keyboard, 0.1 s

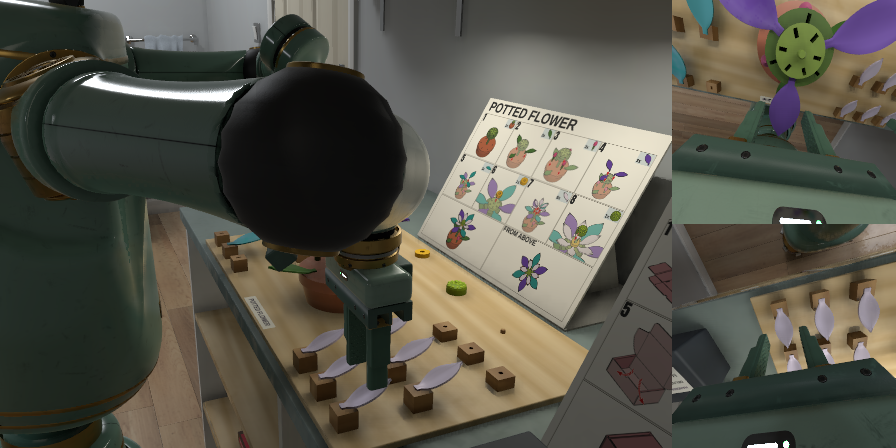R 30 356 585, 1 100 0, -38 0 93, 42. L -61 263 867, -3 100 -1, 37 0 -93, 52. Base. Camera 434, 0 32 95, 100 1 0

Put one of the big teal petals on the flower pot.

L> a1 r6 w14 q7 z2
